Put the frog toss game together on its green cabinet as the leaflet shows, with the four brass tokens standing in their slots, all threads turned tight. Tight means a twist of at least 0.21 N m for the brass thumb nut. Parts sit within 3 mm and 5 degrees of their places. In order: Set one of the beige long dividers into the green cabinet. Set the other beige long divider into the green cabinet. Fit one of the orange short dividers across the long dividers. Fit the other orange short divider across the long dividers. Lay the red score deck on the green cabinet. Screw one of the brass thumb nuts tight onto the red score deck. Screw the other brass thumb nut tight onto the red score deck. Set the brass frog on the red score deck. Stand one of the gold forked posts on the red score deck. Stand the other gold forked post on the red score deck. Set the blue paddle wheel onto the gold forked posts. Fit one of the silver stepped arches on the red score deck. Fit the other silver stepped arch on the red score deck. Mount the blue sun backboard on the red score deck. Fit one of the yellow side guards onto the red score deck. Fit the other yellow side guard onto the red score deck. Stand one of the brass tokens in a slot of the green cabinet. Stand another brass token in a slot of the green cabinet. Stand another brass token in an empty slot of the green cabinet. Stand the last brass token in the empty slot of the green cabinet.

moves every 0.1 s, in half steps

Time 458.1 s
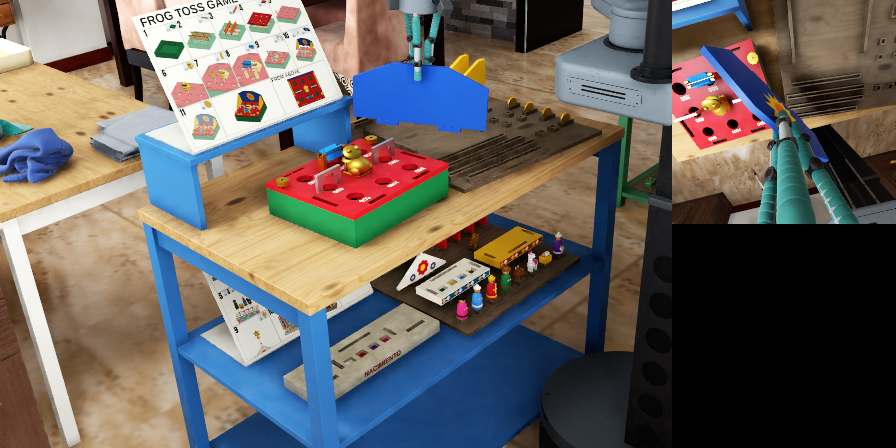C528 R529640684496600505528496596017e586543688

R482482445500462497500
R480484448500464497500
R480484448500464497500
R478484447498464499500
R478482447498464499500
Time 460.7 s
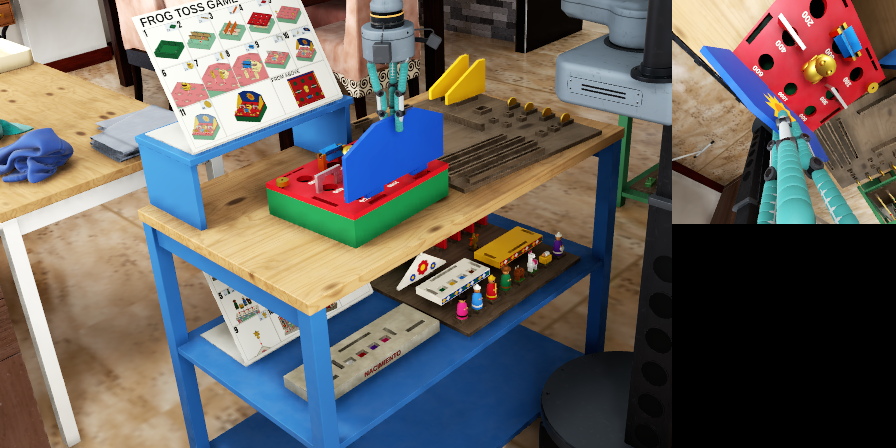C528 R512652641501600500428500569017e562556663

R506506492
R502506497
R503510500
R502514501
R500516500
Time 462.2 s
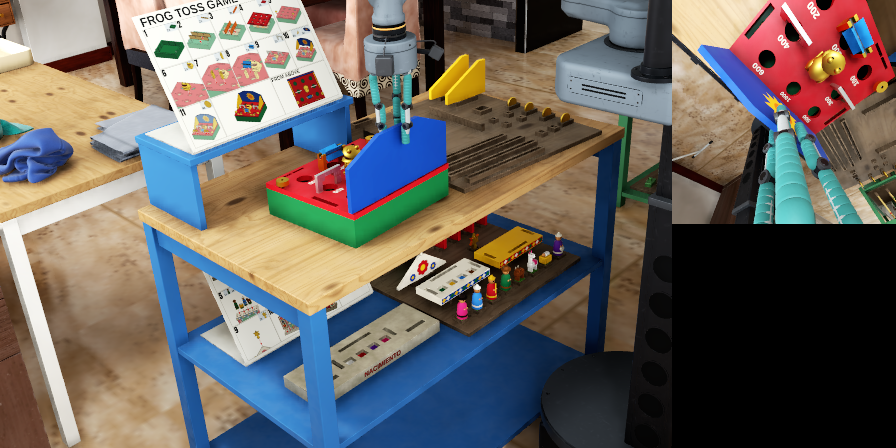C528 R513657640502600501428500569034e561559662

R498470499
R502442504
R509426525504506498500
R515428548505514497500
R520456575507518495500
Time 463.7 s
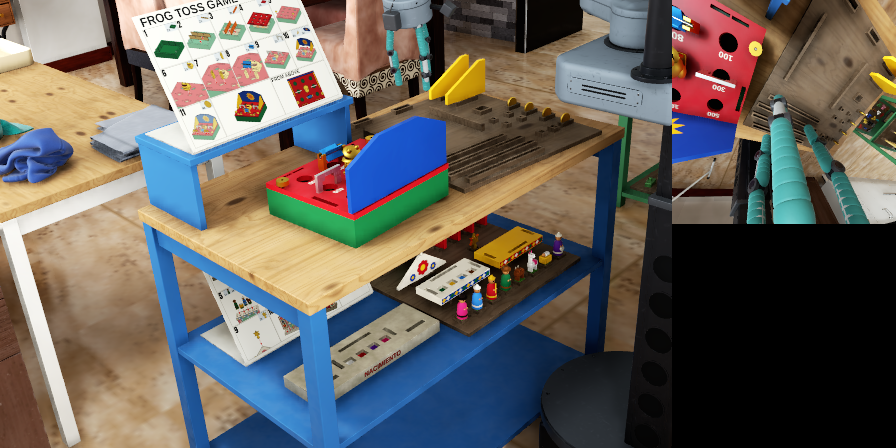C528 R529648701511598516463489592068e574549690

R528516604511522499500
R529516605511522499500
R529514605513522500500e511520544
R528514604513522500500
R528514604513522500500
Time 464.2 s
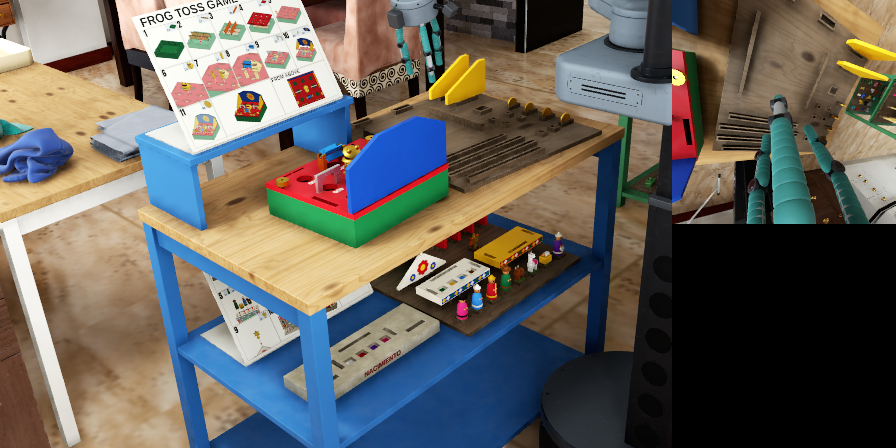C528 R537652728517596523483480596068e576553703

R526516605514520501500
R526516605513520503500
R530514603513522503500
R529514605513522503500
R528516604514520501500
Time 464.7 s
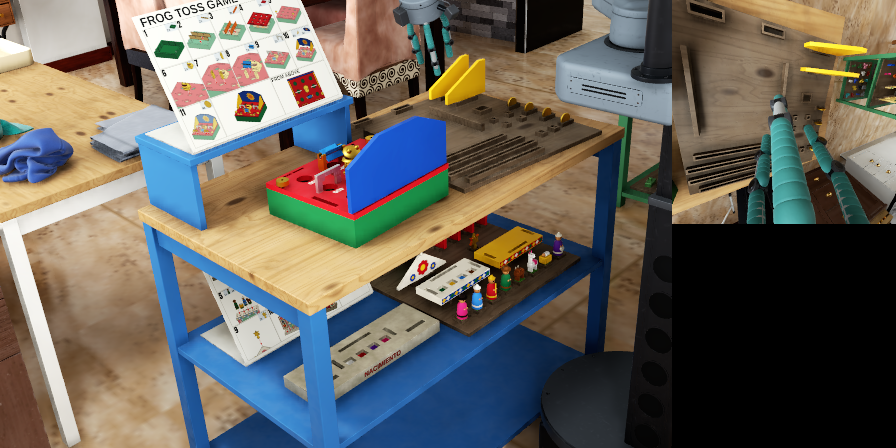C528 R545656757521593530503469595068e578558716

R528516604514520501500
R528514604513518503500
R528514604515518504500
R528514604515518504500
R526516602513518503500e505548548
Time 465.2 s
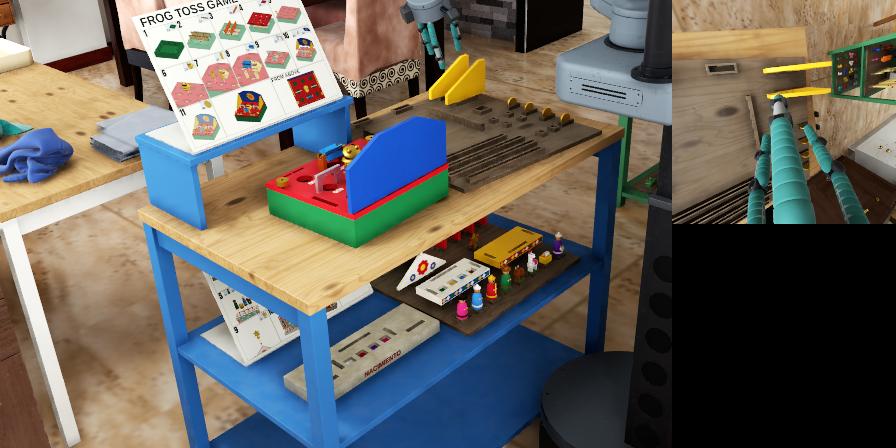C528 R553660785525590536521458588068e578567729

R526520602513516503500
R524528598515514504500
R519542582512514504500
R513554561510512503500
R505556535509506502500
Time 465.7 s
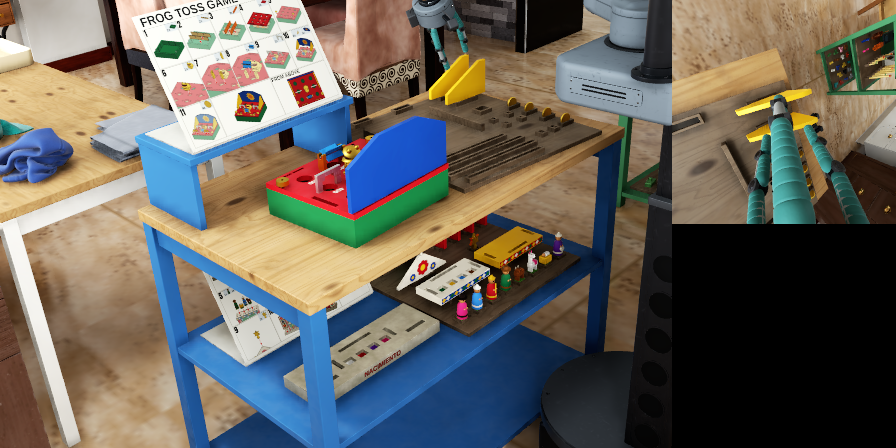C528 R559670808529587540535451580068e578583741

R500548513506502502500
R499526502
R497508500
R497502498502500501500
hold
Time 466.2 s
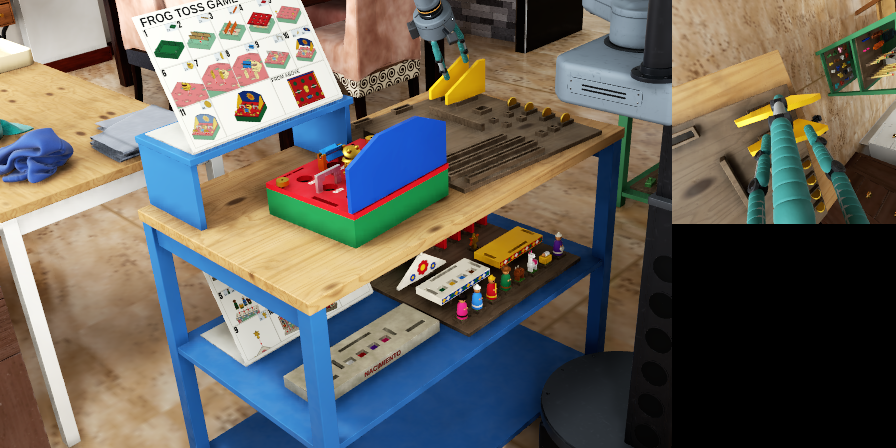C528 R560676810529586542536449578068e578588741

hold
hold
R500510503
R503522510
R511540519
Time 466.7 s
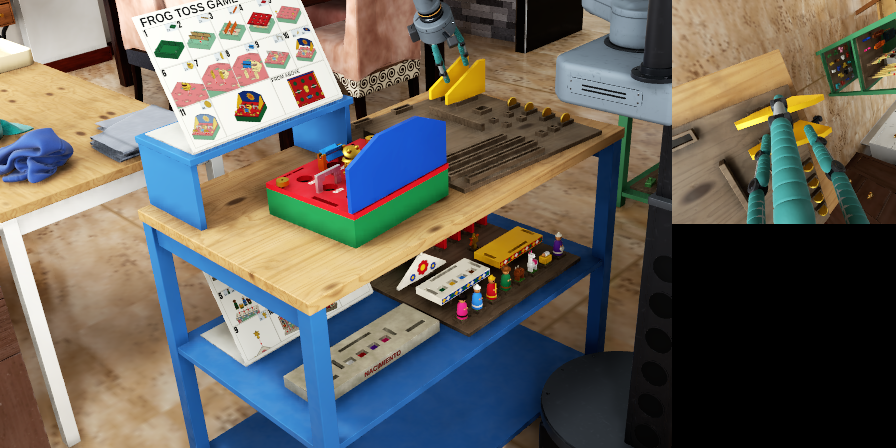C528 R560679811529586543536449578068e577590742

R516550525
R512540520
R504520511502498501500
hold
R503500500
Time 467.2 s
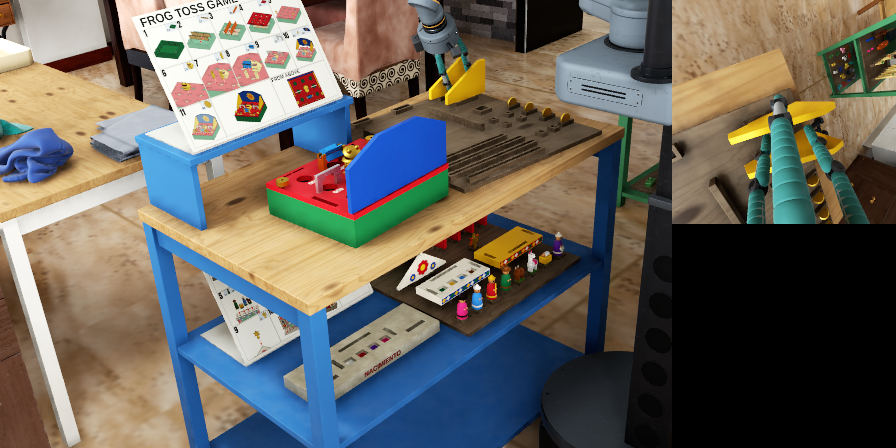C528 R562686814528586543536449578068e578597744

hold
R499500502500500500460
R500500500500500500460
R500500500500500500460
R500500500500500500460
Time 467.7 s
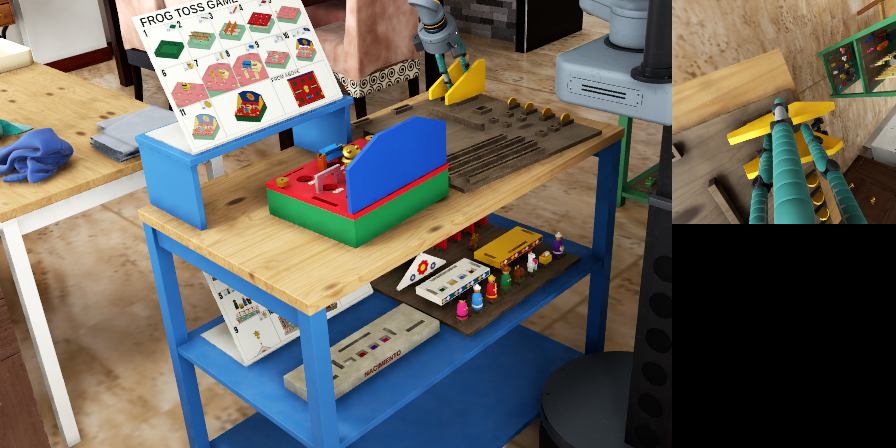C528 R562686814528586543536449578052e578597744

R500500500500500500460
R500500500500500500460
R500500500500500500461
hold
hold
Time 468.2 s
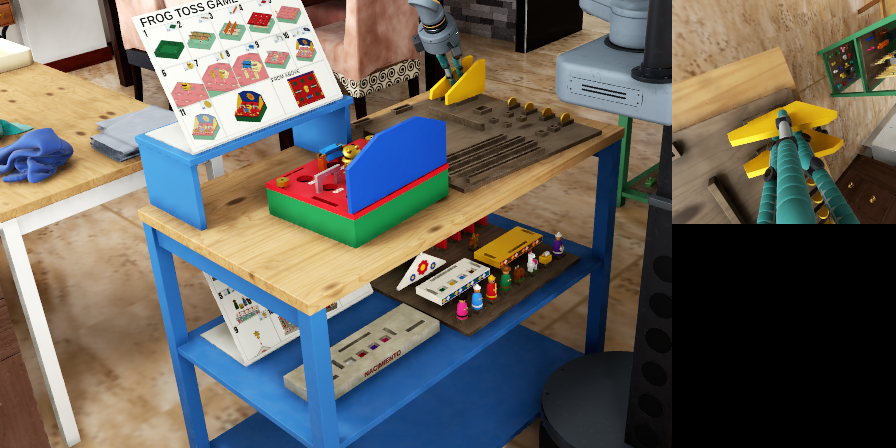C528 R563687814529586542536449578018e578597744

hold
hold
hold
hold
hold
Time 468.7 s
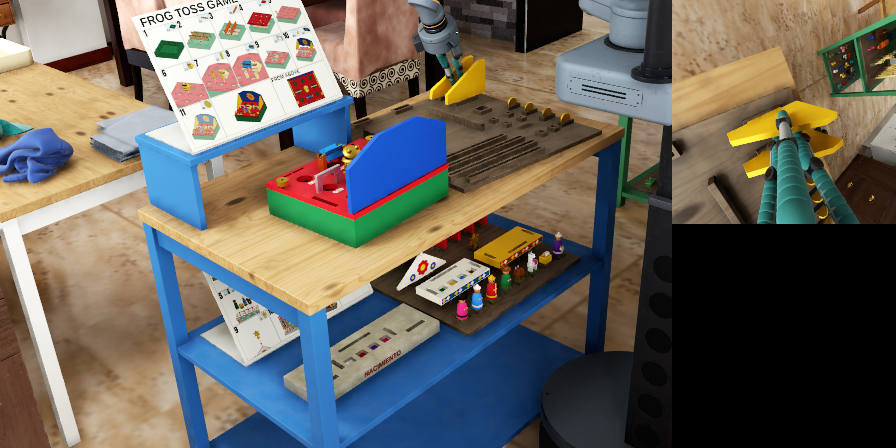C528 R563687814529586542536450579016e578597744

R500488500
R504476495
R504456495
R504438495
R499416492496506502500e508448496
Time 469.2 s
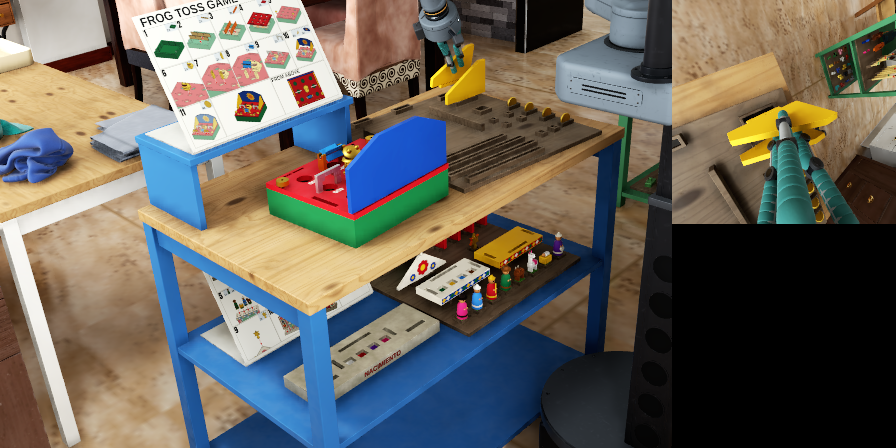C528 R563676813528586543536449578016e580589743

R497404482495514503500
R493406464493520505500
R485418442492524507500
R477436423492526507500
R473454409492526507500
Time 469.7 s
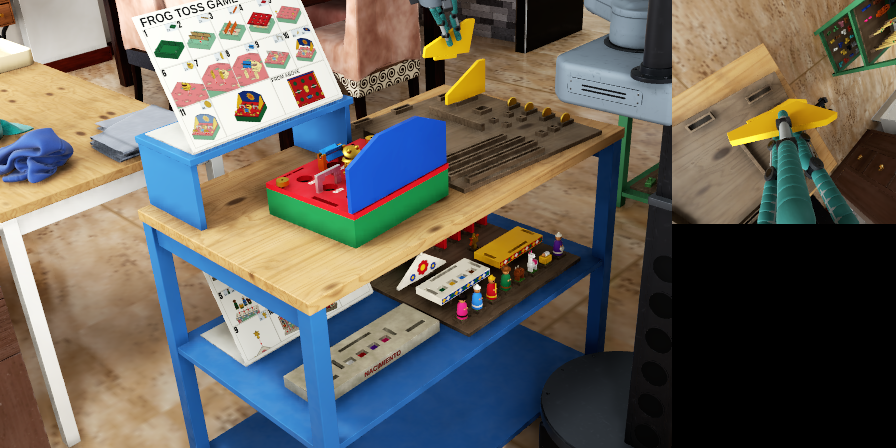C528 R559654799529590533554456572016e580572739

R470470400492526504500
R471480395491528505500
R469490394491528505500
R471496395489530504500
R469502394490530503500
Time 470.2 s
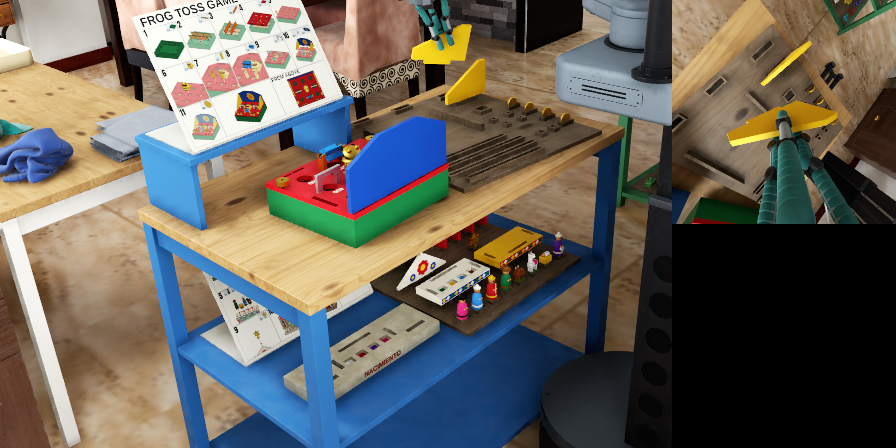C528 R551650772531593518573464558016e576564728

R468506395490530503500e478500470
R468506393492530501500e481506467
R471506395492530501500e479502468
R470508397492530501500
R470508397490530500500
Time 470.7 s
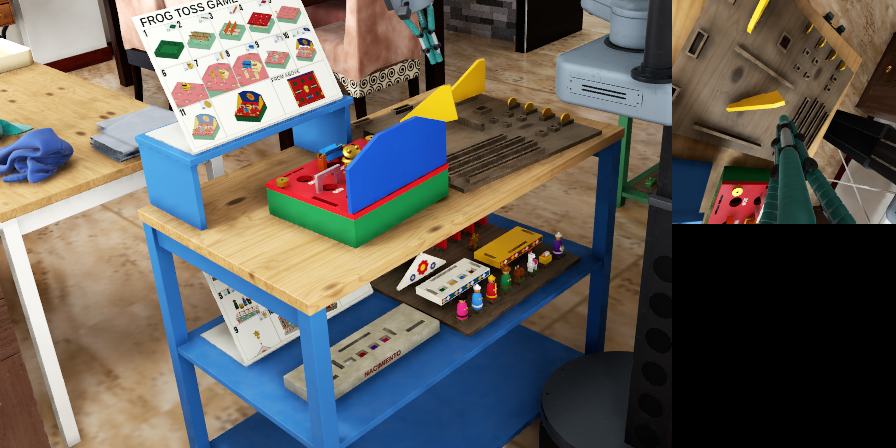C528 R543652744533594503587468538002e570564719

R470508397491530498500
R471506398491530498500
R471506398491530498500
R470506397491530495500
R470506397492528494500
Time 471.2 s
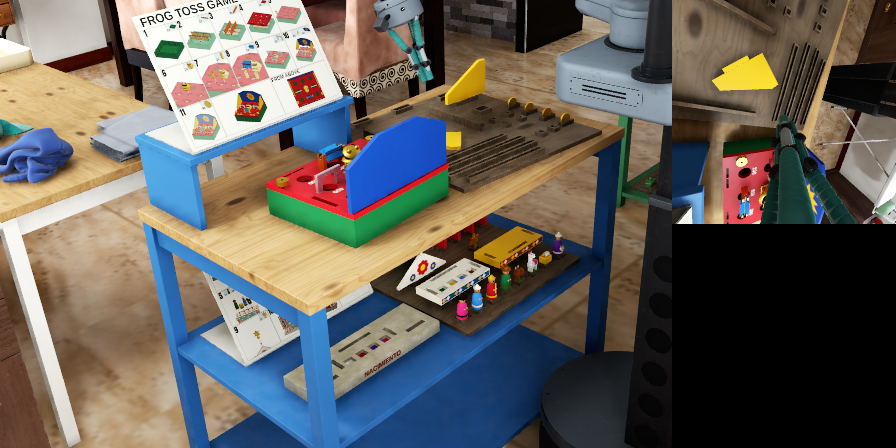C528 R535654716535593487593467515002e563565711

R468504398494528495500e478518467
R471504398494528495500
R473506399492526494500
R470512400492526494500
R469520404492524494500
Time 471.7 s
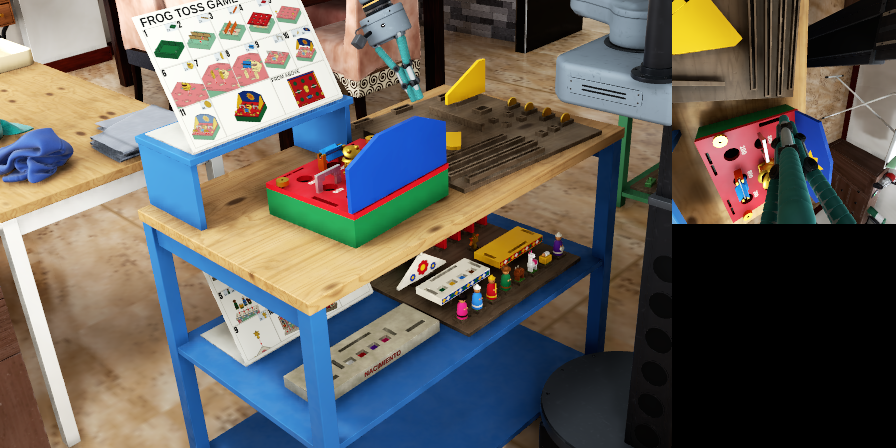C528 R528655691536590475592462495002e557570701

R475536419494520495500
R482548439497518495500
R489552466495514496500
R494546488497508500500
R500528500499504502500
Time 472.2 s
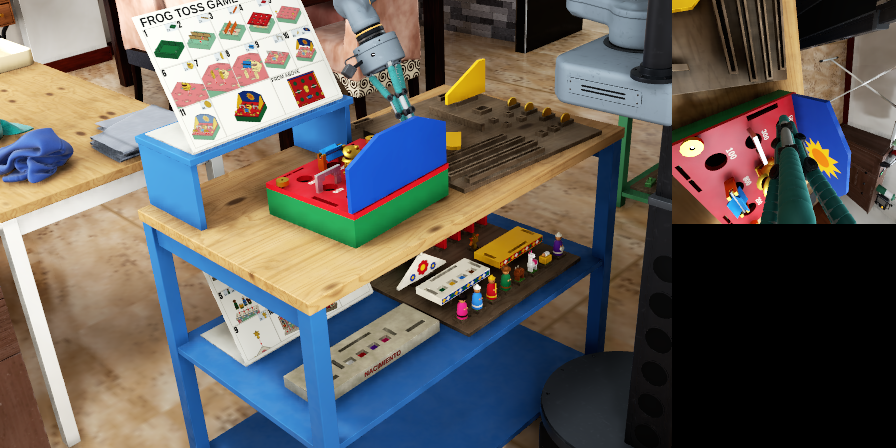C528 R523667677536587466589457484002e551579697

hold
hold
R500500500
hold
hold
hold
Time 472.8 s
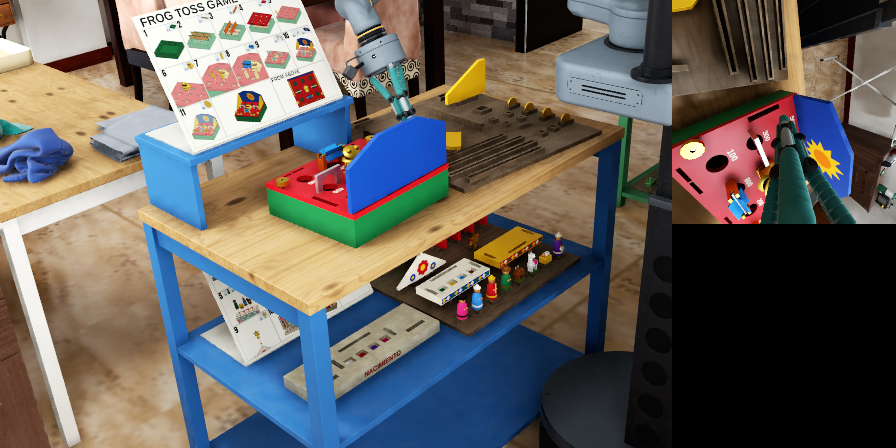C528 R524668677535587466589457484002e551580697

R516498525500494503540
R533496552501490508540
R549494577500486513540e558478543
R556492588500480516540
R559494593500478516540
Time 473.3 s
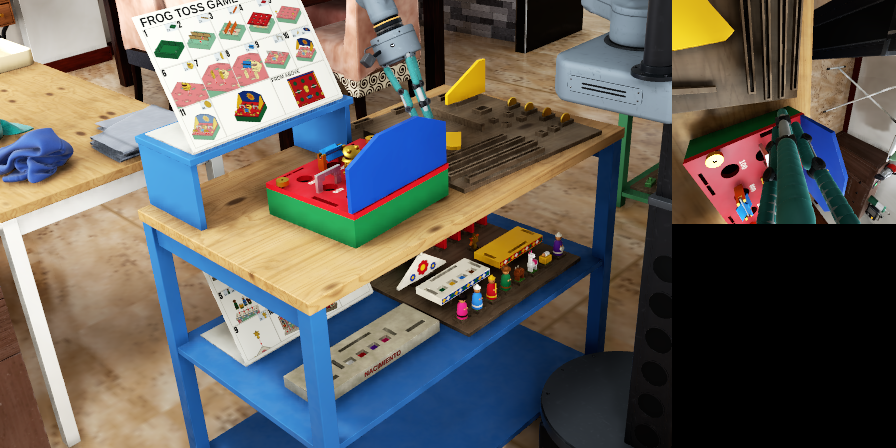C528 R533667692531590470594466493026e562574705

R557494592502478514540
R557494592503476515540
R560492591503476515540
R560492591503476515540
R559492593503474515540
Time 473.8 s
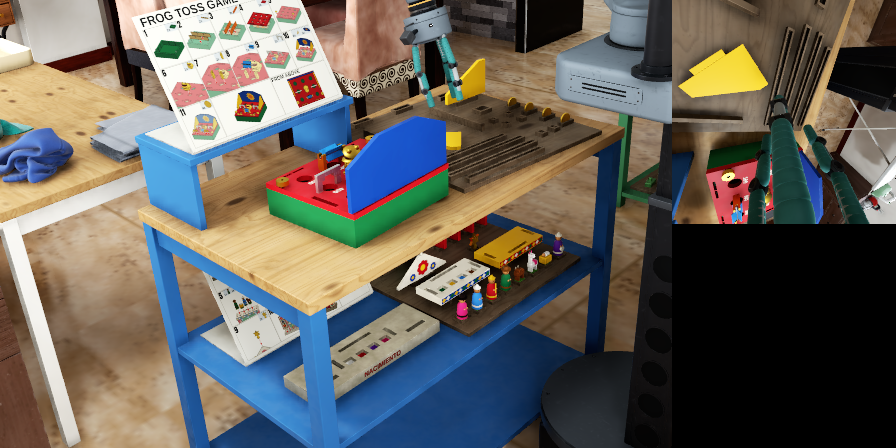C528 R549665717523595478597480514071e580566716

R556494593506474515536e568478531
R559494593506474515500e568484531
R560494591506474512500e563484530
R559496593506474512500e558486533
R556506593507474513500e559494532
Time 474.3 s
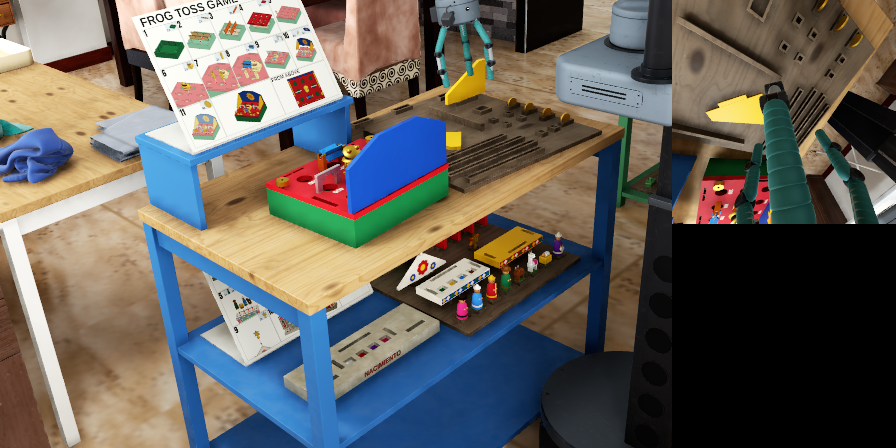C528 R565664741513598487592493537107e598561724

R557514592508474512500
R557524589508474512500
R554536586508476512500
R547556576508478509500
R537572560508478509500
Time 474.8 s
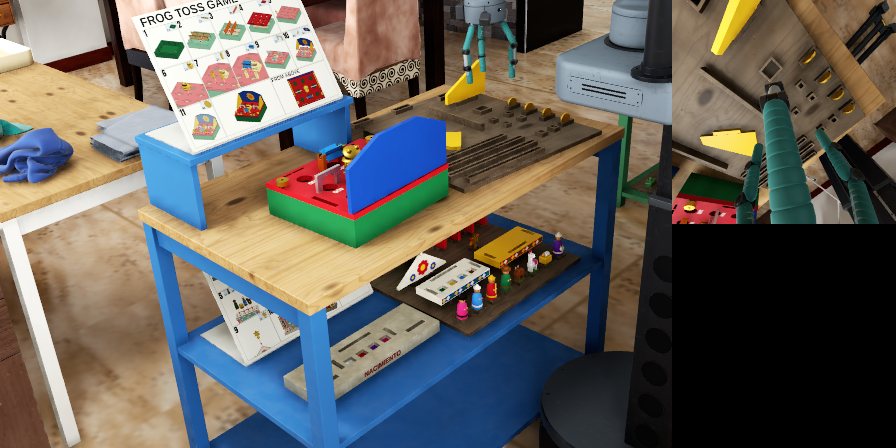C528 R578671763505600494583499556107e610565734

R523576539508482509500
R511568519508486506500
R502542507
hold
R498500499502500501500
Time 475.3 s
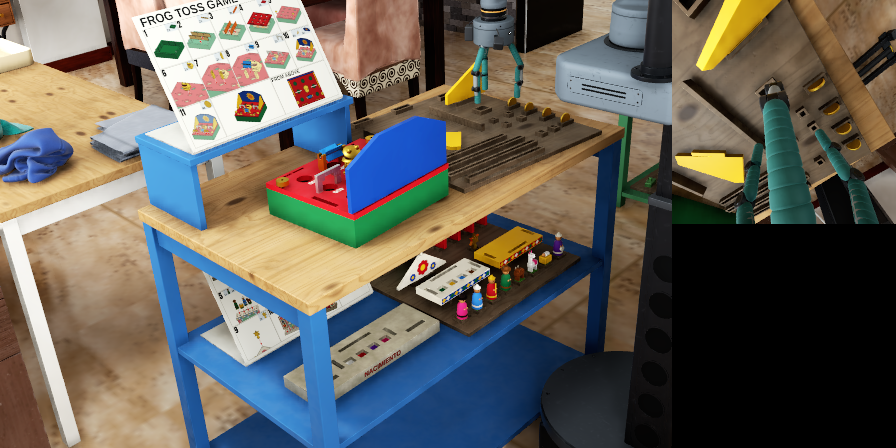C528 R583686770501600499575500566107e612573738

hold
hold
hold
B500507500
B499520500
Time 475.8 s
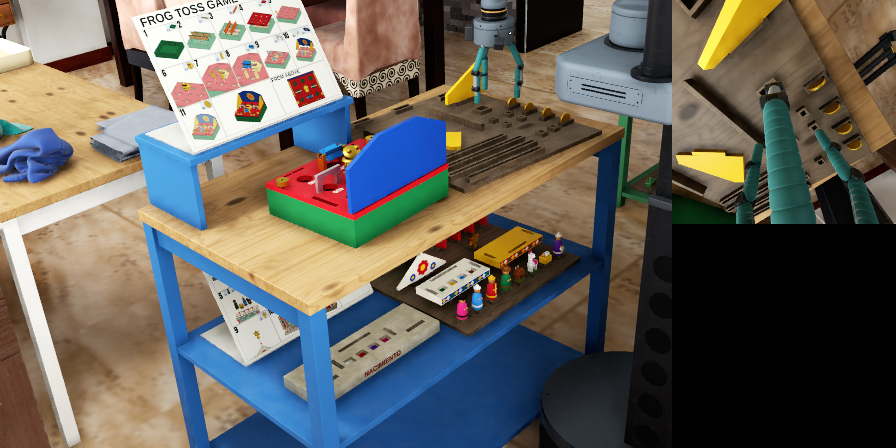C528 R582686769500600500575500567107e612573737

B499536500
B500548500
R494500498 B500556500
B500559500
B500559499
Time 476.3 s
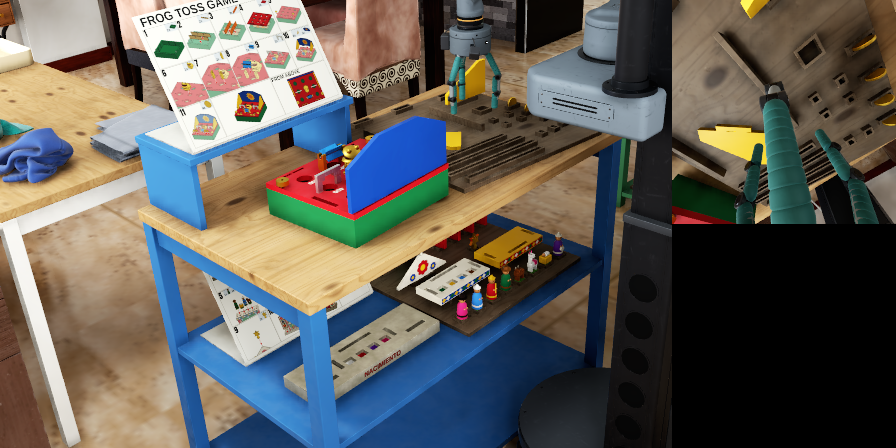C528 R566686754500600500575500567107e593573720

B500556499
B500549500
B500537500
B500523500
B500509500
